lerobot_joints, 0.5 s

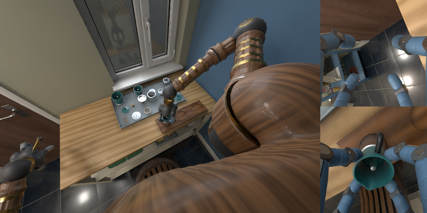R joints 57 100 -131 138 64 -56 -103, 410 -267 125, -1 0 -100, -99 -16 1, 59, tips 0 -39 178, 39 0 178, -1 40 178, -40 0 178. L joints -68 -49 71 127 11 -73 120, 561 578 154, 59 40 -71, 28 -92 -29, 90, tips 0 55 179, 54 0 179, 0 -55 179, -54 0 179. Torso joints 467. Base. Head -29 57. Camera 97 -33 859, 48 -26 -84, -48 -88 0
{"right_j1.pos": 56.6, "right_j2.pos": 99.9, "right_j3.pos": -131.3, "right_j4.pos": 138.3, "right_j5.pos": 63.8, "right_j6.pos": -55.9, "right_j7.pos": -103.0, "right_grip.pos": 30, "right_thumb_x.pos": 0.0, "right_thumb_y.pos": -39.3, "right_thumb_z.pos": 178.1, "right_index_x.pos": 38.8, "right_index_y.pos": 0.0, "right_index_z.pos": 178.2, "right_middle_x.pos": -0.7, "right_middle_y.pos": 39.6, "right_middle_z.pos": 178.0, "right_ring_x.pos": -40.2, "right_ring_y.pos": -0.1, "right_ring_z.pos": 177.7, "left_j1.pos": -67.8, "left_j2.pos": -49.0, "left_j3.pos": 70.7, "left_j4.pos": 127.1, "left_j5.pos": 10.9, "left_j6.pos": -73.0, "left_j7.pos": 119.9, "left_grip.pos": 46, "left_thumb_x.pos": 0.0, "left_thumb_y.pos": 54.9, "left_thumb_z.pos": 178.7, "left_index_x.pos": 54.4, "left_index_y.pos": 0.0, "left_index_z.pos": 178.6, "left_middle_x.pos": 0.0, "left_middle_y.pos": -54.5, "left_middle_z.pos": 178.7, "left_ring_x.pos": -54.3, "left_ring_y.pos": 0.0, "left_ring_z.pos": 178.6, "t1.pos": 467.5, "forward.pos": 0.0, "left.pos": 0.0, "turn_left.pos": 0.0, "pan.pos": -28.7, "tilt.pos": 56.5}

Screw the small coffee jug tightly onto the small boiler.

{"right_j1.pos": 59.5, "right_j2.pos": 95.5, "right_j3.pos": -129.5, "right_j4.pos": 137.8, "right_j5.pos": 62.5, "right_j6.pos": -60.1, "right_j7.pos": -85.9, "right_grip.pos": 22, "right_thumb_x.pos": 0.0, "right_thumb_y.pos": -13.8, "right_thumb_z.pos": 166.7, "right_index_x.pos": 2.2, "right_index_y.pos": -0.3, "right_index_z.pos": 159.1, "right_middle_x.pos": 0.4, "right_middle_y.pos": 3.7, "right_middle_z.pos": 159.7, "right_ring_x.pos": -4.7, "right_ring_y.pos": -0.2, "right_ring_z.pos": 159.6, "left_j1.pos": -67.9, "left_j2.pos": -49.0, "left_j3.pos": 70.8, "left_j4.pos": 127.0, "left_j5.pos": 10.9, "left_j6.pos": -73.1, "left_j7.pos": 119.9, "left_grip.pos": 46, "left_thumb_x.pos": 0.0, "left_thumb_y.pos": 54.8, "left_thumb_z.pos": 178.7, "left_index_x.pos": 54.2, "left_index_y.pos": 0.0, "left_index_z.pos": 178.2, "left_middle_x.pos": 0.0, "left_middle_y.pos": -54.3, "left_middle_z.pos": 179.1, "left_ring_x.pos": -54.1, "left_ring_y.pos": 0.0, "left_ring_z.pos": 178.2, "t1.pos": 467.2, "forward.pos": 0.1, "left.pos": 0.2, "turn_left.pos": 0.0, "pan.pos": -28.7, "tilt.pos": 56.5}
